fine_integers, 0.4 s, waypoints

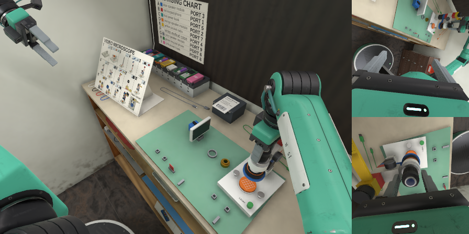R 518 -501 224, 3 -1 -100, -92 38 -3, 52. L 405 145 406, 13 -64 -76, -17 -77 62, 110. Camera 132 -470 651, 62 40 -68, 52 -85 -3
51799,-50075,22391,-17340,25894,-381,5221,40505,14463,40621,24380,-1560,2357,11000

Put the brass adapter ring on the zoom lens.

51718,-49930,25199,-17403,25851,-445,5221,40495,14478,40626,24372,-1558,2360,11000
